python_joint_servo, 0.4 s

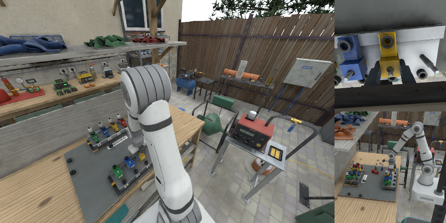R joints 3 18 134 0 29 -12, 425 -18 89, -1 0 -100, 16 -99 0, 35. Torso joints 540. Base. Camera -6 98 728, 65 -49 -58, -60 -80 0
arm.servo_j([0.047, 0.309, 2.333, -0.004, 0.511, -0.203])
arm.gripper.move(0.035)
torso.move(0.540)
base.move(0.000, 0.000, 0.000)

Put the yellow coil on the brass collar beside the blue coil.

arm.servo_j([0.047, 0.310, 2.333, -0.004, 0.510, -0.203])
arm.gripper.move(0.050)
